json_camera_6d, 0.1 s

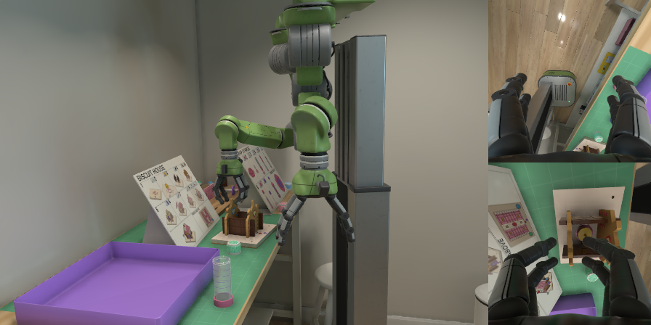R -44 133 1477, 5 99 16, 92 2 -40, 39, tips 18 -27 146, 18 28 146, -18 28 146, -18 -28 146. L 152 158 902, 3 99 17, -100 4 -4, 126, tips 18 74 147, 18 -74 147, -18 -74 147, -18 74 147. Base. Camera 496, -3 -99 -16
{"right": {"position": [-0.044, 0.133, 1.477], "rotation": [0.400, -0.165, 0.901, 0.915, 0.022, -0.402], "gripper": 0.039, "thumb": [0.018, -0.027, 0.146], "index": [0.018, 0.028, 0.146], "middle": [-0.018, 0.028, 0.146], "ring": [-0.018, -0.028, 0.146]}, "left": {"position": [0.152, 0.158, 0.902], "rotation": [0.049, 0.164, -0.985, -0.998, 0.041, -0.043], "gripper": 0.126, "thumb": [0.018, 0.074, 0.147], "index": [0.018, -0.074, 0.147], "middle": [-0.018, -0.074, 0.147], "ring": [-0.018, 0.074, 0.147]}, "base": [0.000, 0.000, 0.000]}

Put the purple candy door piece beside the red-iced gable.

{"right": {"position": [-0.053, 0.106, 1.479], "rotation": [0.425, -0.163, 0.890, 0.904, 0.027, -0.427], "gripper": 0.039, "thumb": [0.018, -0.027, 0.146], "index": [0.018, 0.027, 0.146], "middle": [-0.018, 0.028, 0.146], "ring": [-0.018, -0.028, 0.146]}, "left": {"position": [0.152, 0.158, 0.902], "rotation": [0.049, 0.162, -0.985, -0.998, 0.041, -0.043], "gripper": 0.126, "thumb": [0.018, 0.074, 0.147], "index": [0.018, -0.074, 0.147], "middle": [-0.018, -0.074, 0.147], "ring": [-0.018, 0.074, 0.147]}, "base": [0.000, 0.000, 0.000]}
